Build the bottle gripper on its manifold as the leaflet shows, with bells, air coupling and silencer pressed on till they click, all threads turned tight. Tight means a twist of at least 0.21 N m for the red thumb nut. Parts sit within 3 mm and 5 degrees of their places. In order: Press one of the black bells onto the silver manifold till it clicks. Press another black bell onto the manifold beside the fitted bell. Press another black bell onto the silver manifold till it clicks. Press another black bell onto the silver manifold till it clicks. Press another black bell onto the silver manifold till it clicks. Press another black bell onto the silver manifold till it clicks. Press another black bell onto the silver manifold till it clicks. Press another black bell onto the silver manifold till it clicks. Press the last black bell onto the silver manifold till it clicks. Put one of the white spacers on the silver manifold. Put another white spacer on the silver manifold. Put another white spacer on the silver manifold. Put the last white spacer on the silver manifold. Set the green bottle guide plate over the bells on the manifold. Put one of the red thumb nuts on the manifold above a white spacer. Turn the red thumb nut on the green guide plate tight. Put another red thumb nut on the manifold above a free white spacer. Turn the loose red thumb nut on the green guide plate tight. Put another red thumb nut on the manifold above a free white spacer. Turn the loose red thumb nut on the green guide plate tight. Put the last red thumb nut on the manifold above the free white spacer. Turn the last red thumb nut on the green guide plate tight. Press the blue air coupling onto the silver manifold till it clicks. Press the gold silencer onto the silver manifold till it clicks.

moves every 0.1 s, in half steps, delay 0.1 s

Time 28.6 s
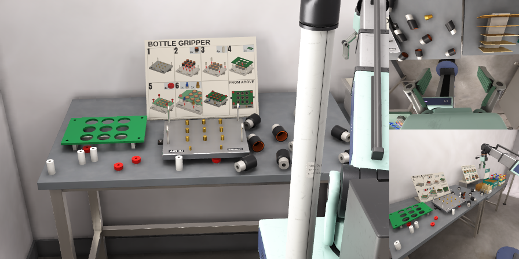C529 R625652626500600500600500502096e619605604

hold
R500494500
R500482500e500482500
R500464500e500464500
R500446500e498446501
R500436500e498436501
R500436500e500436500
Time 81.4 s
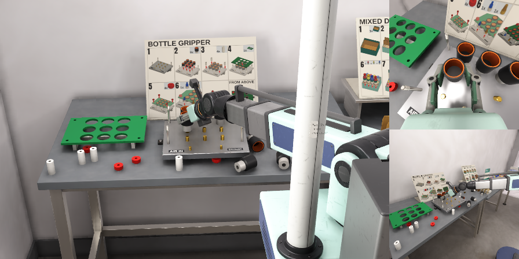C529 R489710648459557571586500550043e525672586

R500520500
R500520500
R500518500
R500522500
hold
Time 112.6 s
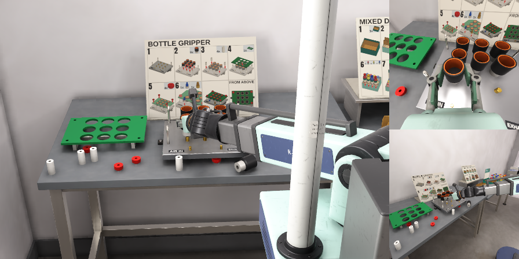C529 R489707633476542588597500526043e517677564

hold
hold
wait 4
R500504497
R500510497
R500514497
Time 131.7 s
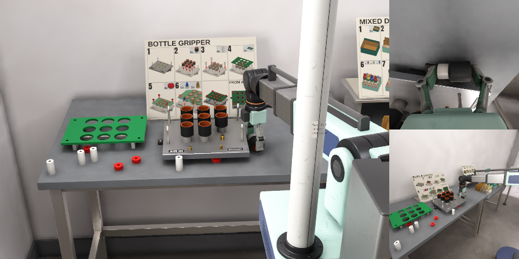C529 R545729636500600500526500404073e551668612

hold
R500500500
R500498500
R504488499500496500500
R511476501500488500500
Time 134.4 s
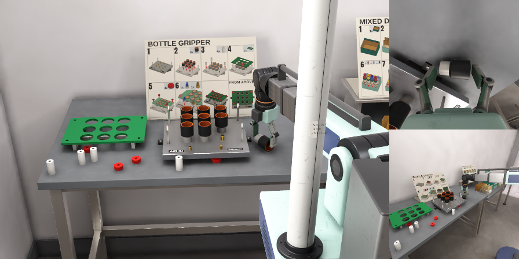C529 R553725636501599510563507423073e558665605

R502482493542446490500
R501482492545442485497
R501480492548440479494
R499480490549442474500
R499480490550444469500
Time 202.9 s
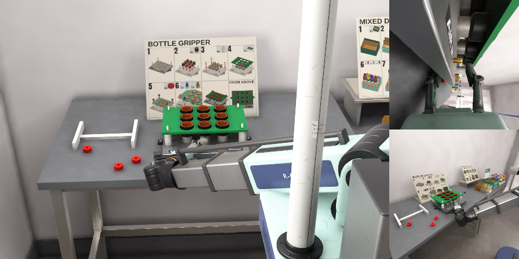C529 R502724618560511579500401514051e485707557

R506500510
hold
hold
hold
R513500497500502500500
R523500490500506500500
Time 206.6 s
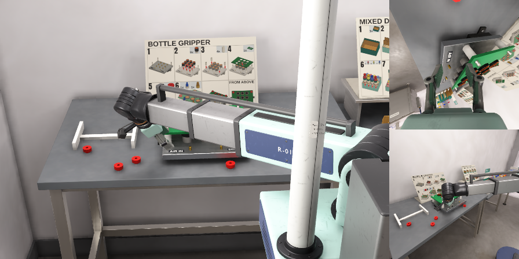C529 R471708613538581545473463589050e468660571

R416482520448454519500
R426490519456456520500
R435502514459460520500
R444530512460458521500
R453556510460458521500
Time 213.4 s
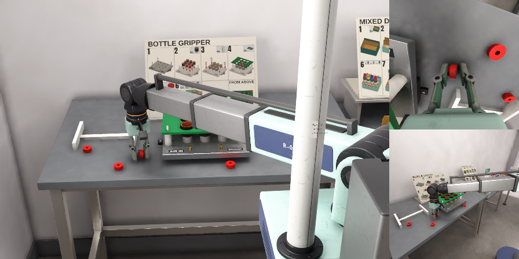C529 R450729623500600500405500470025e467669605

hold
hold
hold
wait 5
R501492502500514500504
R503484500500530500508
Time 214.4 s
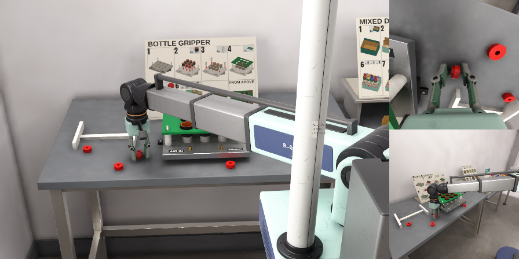C529 R450729623500600500405500470031e467669605

R504478502500540500500
R504478502500544500503
R507480502500538500500
R510484502500532500500
R517488501500520500500
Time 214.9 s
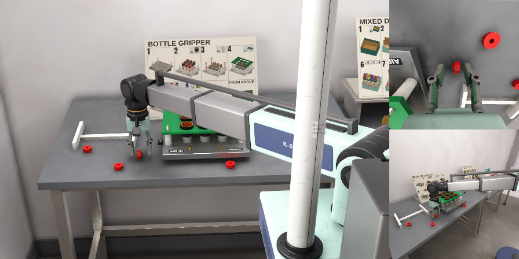C529 R451726624500600500400500496042e467666605

R521494500
R523498499
R523500499
R516502500
hold
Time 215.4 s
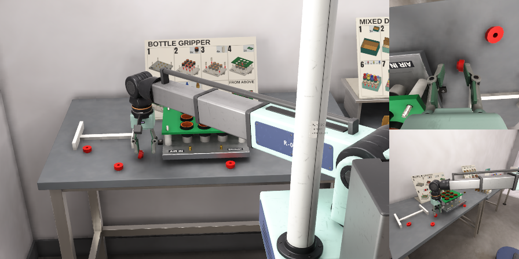C529 R455724624500600500400500505042e471665605

hold
hold
hold
hold
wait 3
R500514500
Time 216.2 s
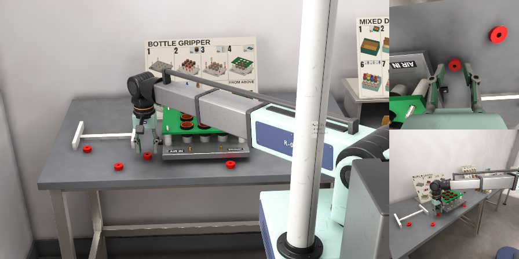C529 R456724624500600500400500505042e472665605

R498528501
R498532501
R498524501
hold
R500506500502500499476
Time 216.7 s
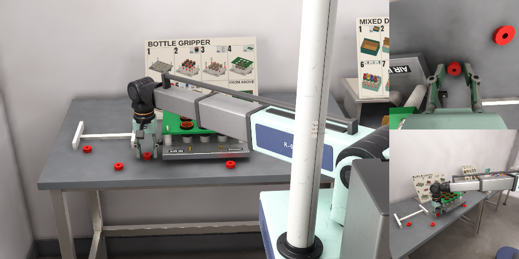C529 R456729624500600500400500505042e472669605

hold
hold
hold
R500496500
R500476500500498500500
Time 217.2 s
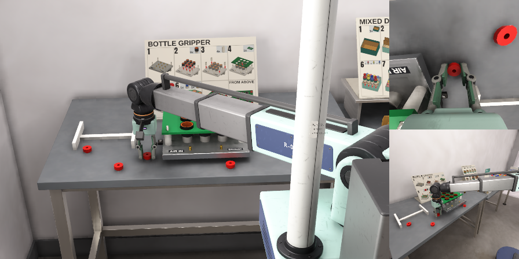C529 R456729624500600500400500505028e472669605

R500450500500496500500
R500424500500492500500
R500406500500488500500
R503400500500482500500
R510398502500478500500
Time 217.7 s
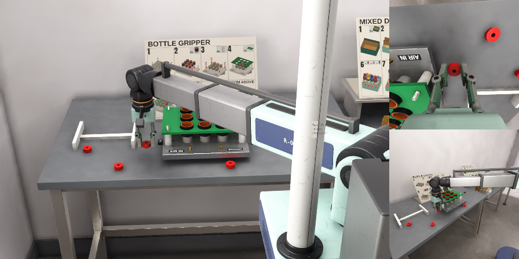C529 R456716624500600501400500499028e472660605

R524410509500474500500
R542426514497468500500
R566448524497460500500
R584472530500454500500
R576496526500460500500
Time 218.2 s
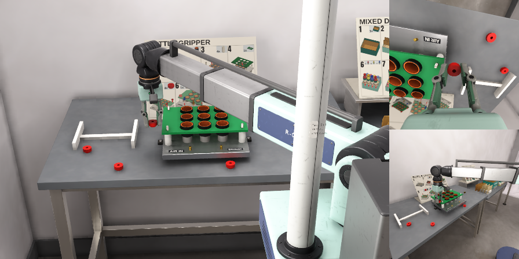C529 R464699627500600500403500476028e478644607

R555516518500472500500
R528518510
R512512505
hold
hold
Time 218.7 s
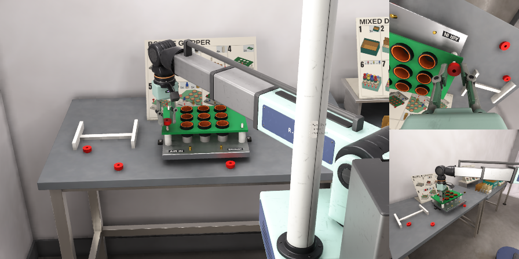C529 R473701630500600500408500461028e488645610

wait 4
R500506500
R500510500
R500516500
R500516500
R500512500
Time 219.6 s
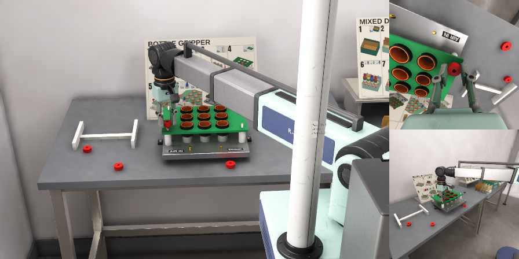C529 R473703630500600500408500461028e488646610

hold
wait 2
R500504500
R500508500500506500500
R500508500500546500500
R500504500502590499500
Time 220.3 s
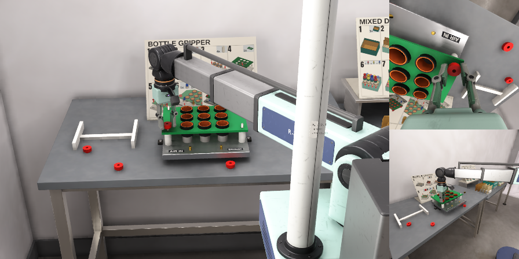C529 R473705630500600500408500461028e488648610

R500502500502624499500
R500502500500636500500
R500502500500640500500
R500502500500640500500
R500502500500640500500
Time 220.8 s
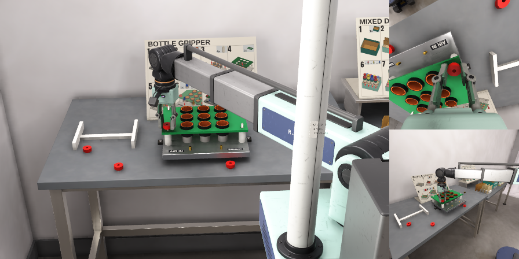C529 R473705630500600500409500542028e488648609

R500502500500640500500
R500502500500640500500
R500502500500640500500
R500502500500640500500
R500502500500642500500
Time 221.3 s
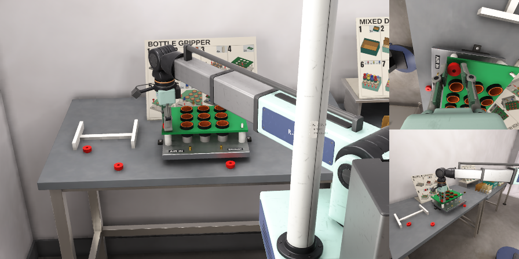C529 R473705630500600500490500599028e488648609

R500502500500642500500
R500502500500640500500
R500502500500640500500
R500502500500640500500
R500502500500640500500
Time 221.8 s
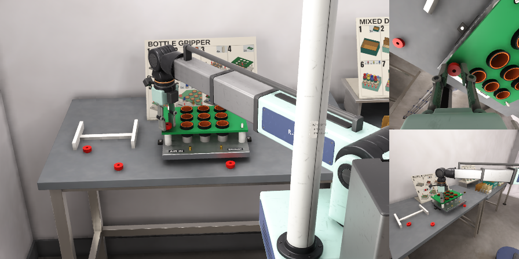C529 R473705630500600500581500559028e488648609

R500502500500640500500
R500502500500640500500
R499502498500642500500
R499502498500642500500
R499502498500640500500
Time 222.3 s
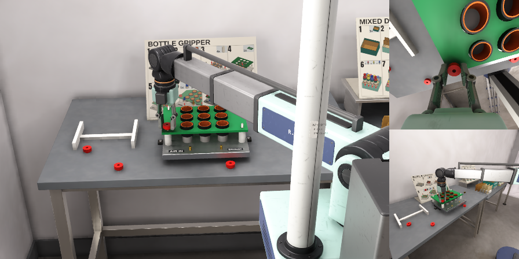C529 R473705630500600500591500459028e488648610

R499502498500640500500
R500502500500640500500
R500502500500640500500
R499502498500640500500
R499502498500640500500
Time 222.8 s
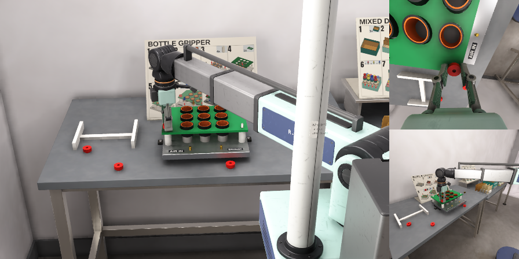C529 R473705630500600500511500401028e488648610

R499502498500634500500
R500502500500594500500
R500502500500550500500
hold
hold
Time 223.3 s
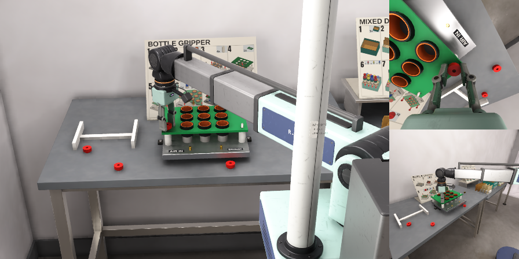C529 R473705630500600500435500424028e488648609

hold
R500502500500500500510
R500500500500498500509
hold
hold
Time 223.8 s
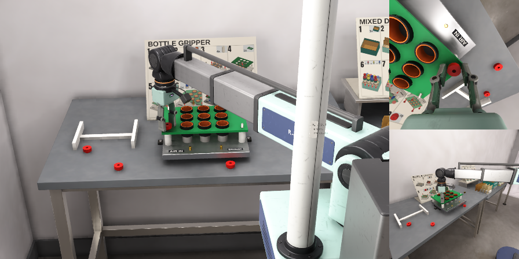C529 R473705630500600500433500426037e488648609

R500498500500492500500
R500500500500454500500
R500500500500410500500
R500500500500376500500
R500500500500364500500
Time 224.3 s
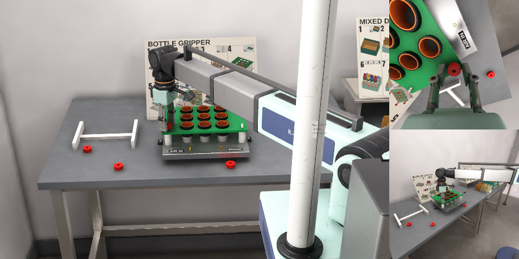C529 R473705630500600500461500408037e488648609

R500500500500360500500
R500500500500360500500
R500500500500360500500
R500500500500360500500
R500500500500360500500
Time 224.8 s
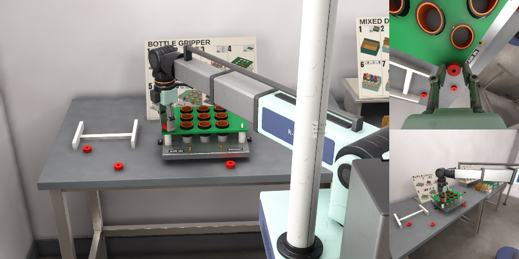C529 R473705630500600500559500419037e488648609

R500500500500360500500
R500500500500360500500
R500500500500360500500
R500500500500360500500
R500500500499360498500
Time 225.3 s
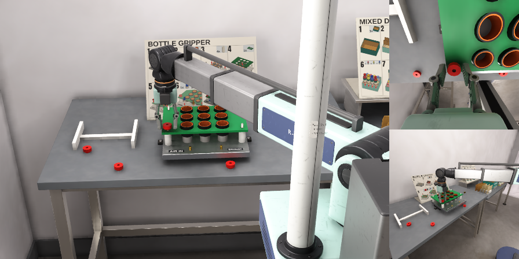C529 R473705630500600500599500510037e488648609

R500500500499360498500
R500500500500360500500
R500500500500360500500
R500500500500360500500
R500500500500360500500
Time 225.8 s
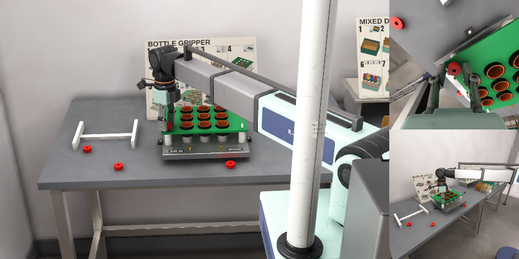C529 R473705630500600500541500591037e488648609

R500500500500360500500
R500500500500360500500
R500500500500360500500
R500500500500358500500
R500500500500358500500
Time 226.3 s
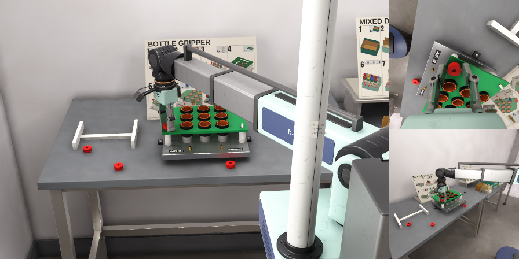C529 R473705630500600500442500582037e488648609

R500500500500360500500
R500500500500360500500
R500500500500360500500
R500500500500368500500
R500500500500406500500
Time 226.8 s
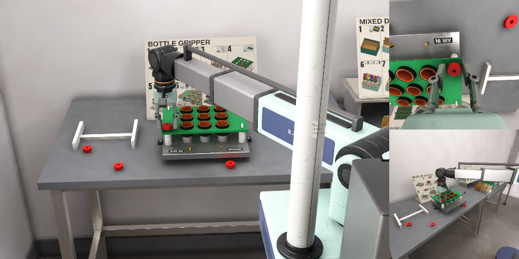C529 R473705630500600500400500491037e488648609

R500500500500450500500
hold
R500500500500498500481
hold
hold
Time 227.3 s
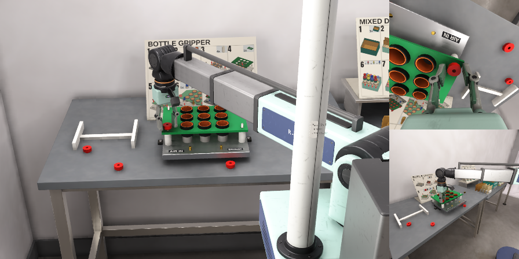C529 R473705630500600500408500460037e488648609

R500500500500500500500
hold
hold
R500500500500508500500
R500500500500546500500
R500500500500590500500
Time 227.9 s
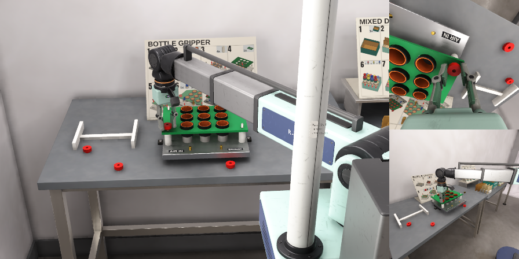C529 R473705630500600500408500461028e488648609

R500500500500624500500
R500500500500636500500
R500500500500640500500
R500500500500640500500
R500500500500640500500
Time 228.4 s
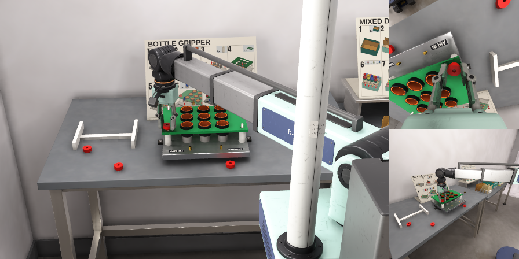C529 R473705630500600500409500542028e488648609

R500500500500640500500
R500500500500640500500
R500500500500640500500
R500500500500640500500
R500500500500642500500
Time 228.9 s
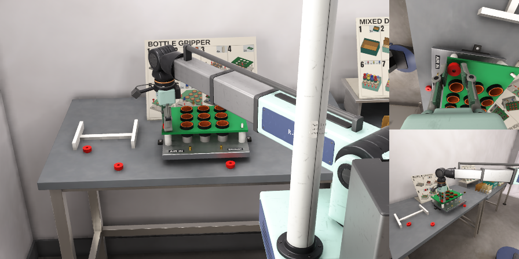C529 R473705630500600500490500599028e488648610

R502500499500642500500
R502500499500640500500
R502500499502640499500
R502500499502640499500
R502500499500640500500
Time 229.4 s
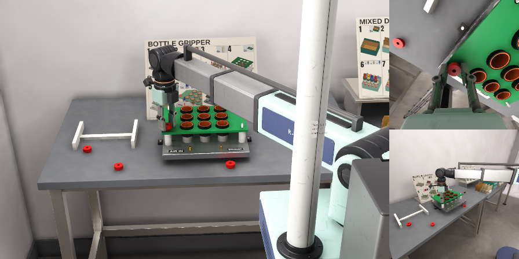C529 R473705630500600500581500559028e488648610

R502500499500640500500
R500500500500640500500
R499500498500640500500
R499500498500640500500
R499500498500642500500
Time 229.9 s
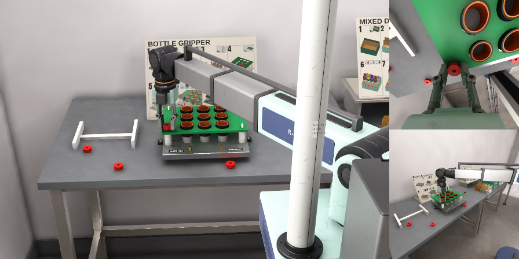C529 R473705630500600500591500460028e488648609

R499500498500642500500
R500500500500640500500
R500500500500640500500
R500500500500640500500
R499500498500640500500
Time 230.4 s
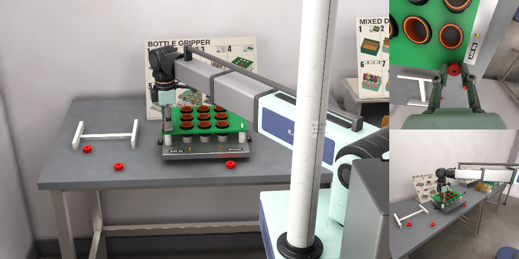C529 R473705630500600500511500401028e488648609

R499500498500632500500
R500500500500594500500
R500500500500550500500
hold
hold
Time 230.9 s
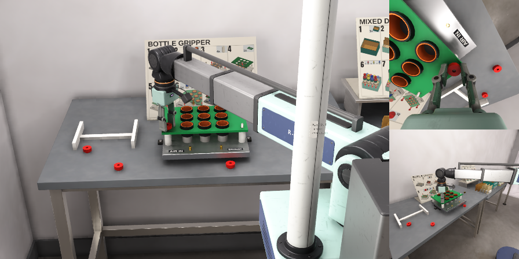C529 R473705630501600500435501424028e488648609

hold
R500500500498500501510
R500500500498500501508
hold
hold
R500500500500492500500
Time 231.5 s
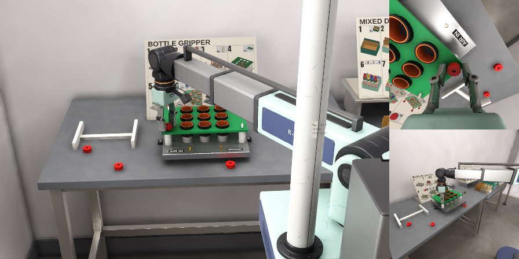C529 R473706630500600500434500425039e488648609

R500500500500454500500
R500500500500410500500
R500500500500376500500
R500500500500364500500
R500500500500360500500
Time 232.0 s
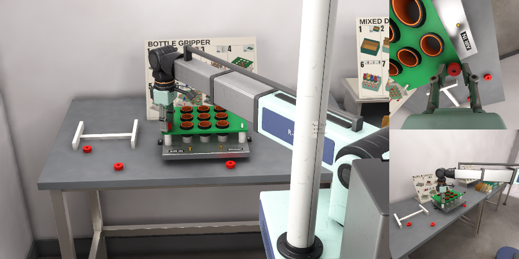C529 R473706630500600500470500405036e488648609

R500500500500360500500
R500500500500360500500
R500500500500360500500
R500500500500360500500
R500500500500360500500
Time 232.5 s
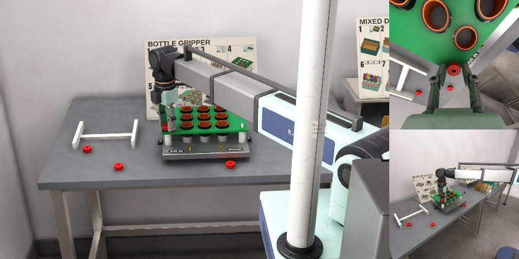C529 R473705630500600500567500426036e488648609

R500500500500360500500
R500500500500360500500
R500500500499360498500
R500500500499360498500
R500500500500360500500
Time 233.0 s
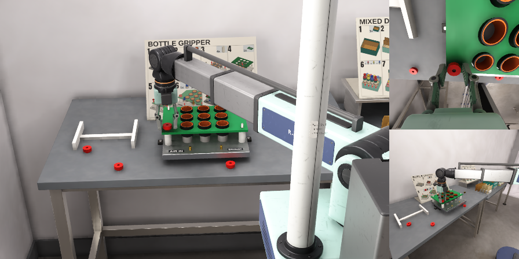C529 R473705630500600500598500520036e488648609

R500500500500360500500
R500500500500360500500
R500500500500360500500
R500500500500360500500
R500500500500360500500
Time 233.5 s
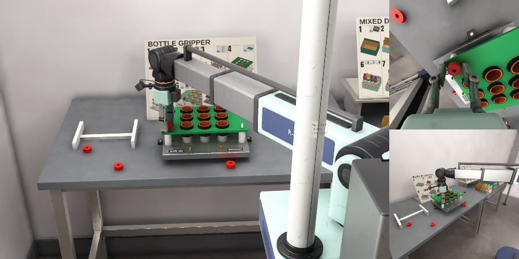C529 R473706630500600500532500595036e488648609

R500500500500360500500
R500500500500358500500
R500500500500358500500
R500500500500360500500
R500500500500360500500
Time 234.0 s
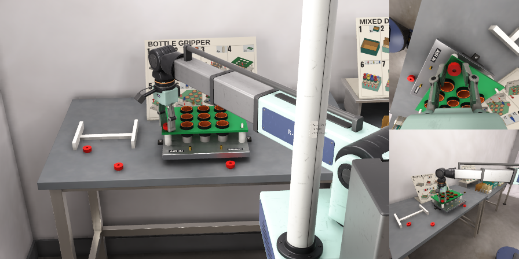C529 R473705630500600500433500575036e488648609

R500500500500360500500
R500500500500360500500
R500500500500368500500
R500500500500406500500
R500500500500450500500
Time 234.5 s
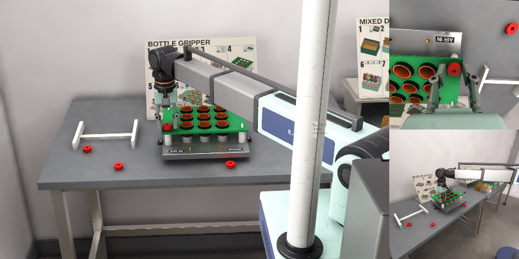C529 R473705630500600500402500481036e488648609

hold
R500500500500498500482
R500500500500500500500
hold
hold
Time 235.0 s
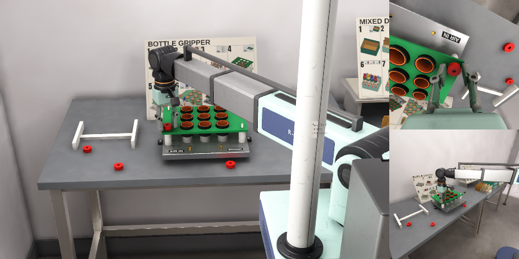C529 R473705630500600500408500460029e488648609

R500500500500508500500
R500500500500546500500
R500500500500592500500
R500500500500624500500
R500500500500636500500
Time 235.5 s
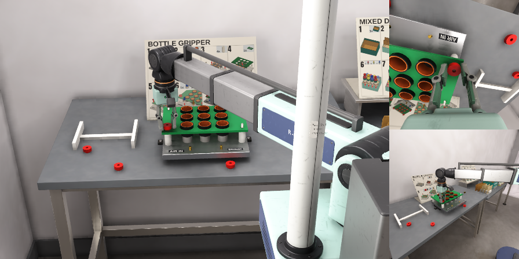C529 R473705630500600500402500482029e488648609

R500500500500640500500
R500500500500640500500
R500500500500640500500
R500500500500640500500
R500500500500640500500
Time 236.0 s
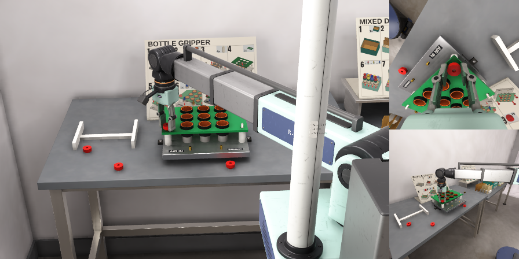C529 R473706630500600500434500575029e488648609

R500500500500640500500
R500500500500640500500
R500500500500642500500
R500500500502642499500
R502500499502640499500
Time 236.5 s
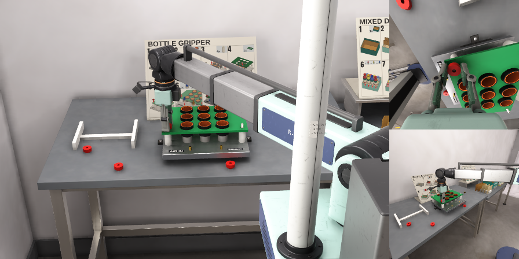C529 R473706630500600500531500595029e488648610

R502500499502640499500
R502500499502640499500
R502500499502640499500
R500500500502640499500
R500500500500640500500
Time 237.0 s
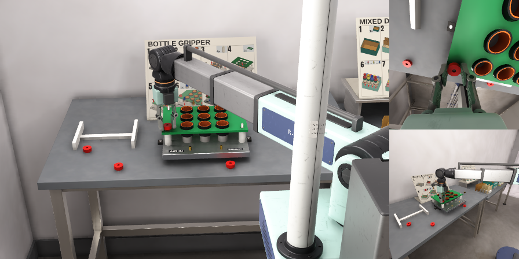C529 R473706630500600500598500521029e488649610

R499500498500640500500
R499500498500640500500
R499500498500642500500
R500500500500642500500
R500500500500640500500
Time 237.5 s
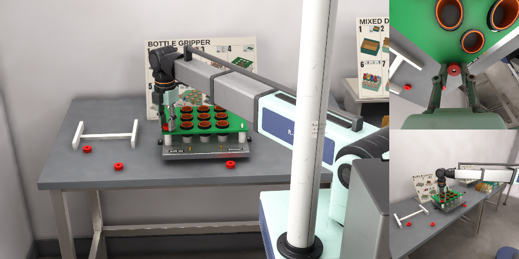C529 R473706630500600500567500426029e488649609

R500500500500640500500
R499500498500640500500
R499500498500640500500
R500500500500632500500
R500500500500594500500
